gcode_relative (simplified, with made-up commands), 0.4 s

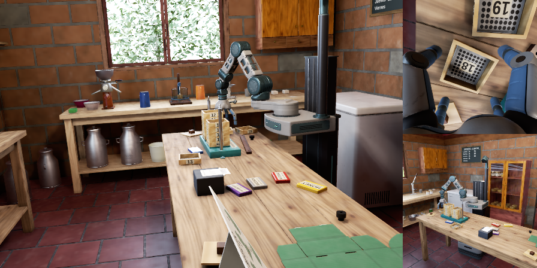R 277 -455 78, 0 1 -100, 61 79 1, 144, tips 0 -81 157, 82 0 158, 0 82 158, -82 0 158. Base. Camera 1103 1839 567, -27 -94 -22, -96 29 -5

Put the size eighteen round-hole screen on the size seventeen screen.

G91 G1 X-2.3 Y-3.6 Z-16.4 A0.0 B0.0 C0.0 S144.4
